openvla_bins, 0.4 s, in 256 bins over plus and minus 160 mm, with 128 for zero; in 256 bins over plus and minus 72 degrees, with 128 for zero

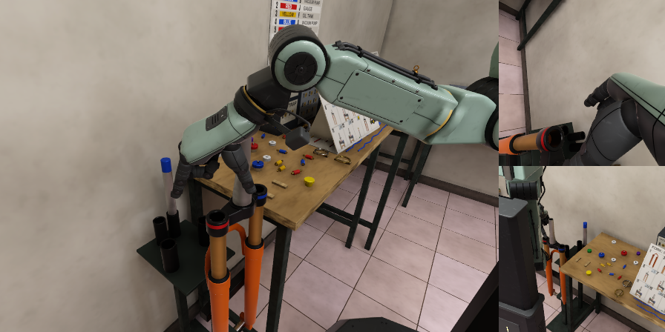R -66 41 486, -3 71 70, -99 5 -10, 81, tips 20 -12 148, 21 124 149, 8 53 94, -13 48 79. Base. Camera 622, 3 -88 -48

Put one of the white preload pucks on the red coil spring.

132 103 114 128 130 129 163 128 132 128 127 123 129 128 128 128 128 128 128 128 128 128
